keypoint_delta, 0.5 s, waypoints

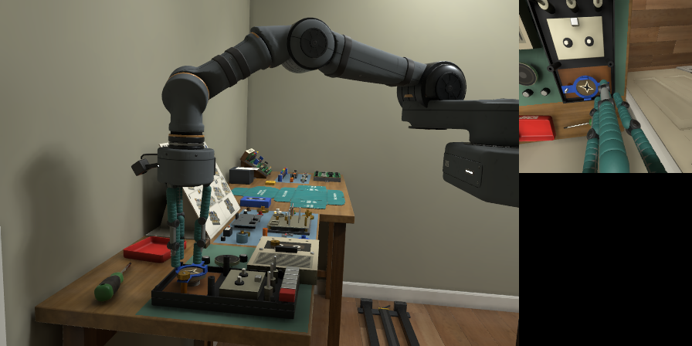R -131 259 763, -1 100 -1, 51 0 -86, 32. Base. Camera 350, 0 13 99, 100 -3 0

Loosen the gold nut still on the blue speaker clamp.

R501526501499499499499499499 B500500500
